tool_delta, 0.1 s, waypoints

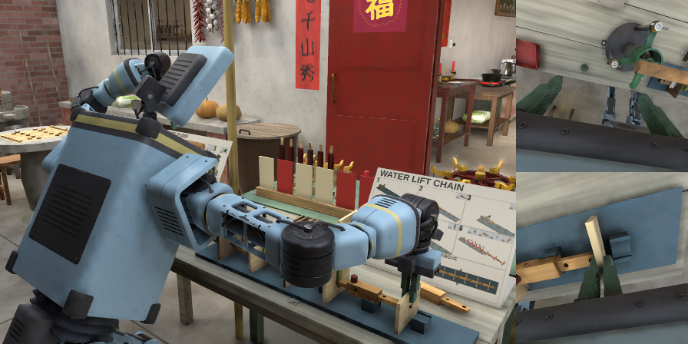R 340 576 912, 0 100 0, 76 0 -65, 7. L -341 281 1561, 0 100 0, 77 0 -64, 110. Base. Camera 648, -1 29 96, 100 2 0

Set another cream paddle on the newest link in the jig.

R499473501500499499493 L500500500 B500500500
